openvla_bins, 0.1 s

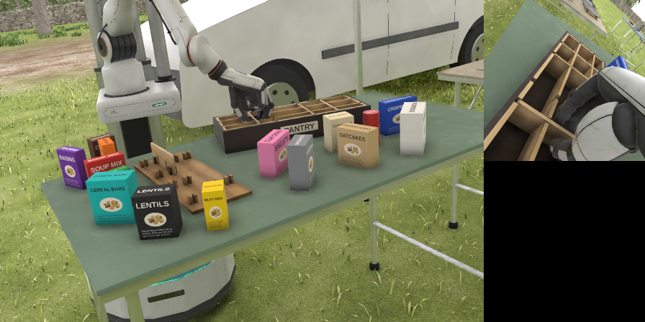R 38 -128 1570, 20 91 35, 95 -26 14, 14, tips 21 49 177, 34 84 178, 9 84 178, -14 57 92, -30 56 82. Base. Camera 491, -12 -93 -34

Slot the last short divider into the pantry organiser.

127 122 125 128 128 128 25 128 128 128 128 128 128 128 128 128 128 128 128 128 128 129 128 128 128
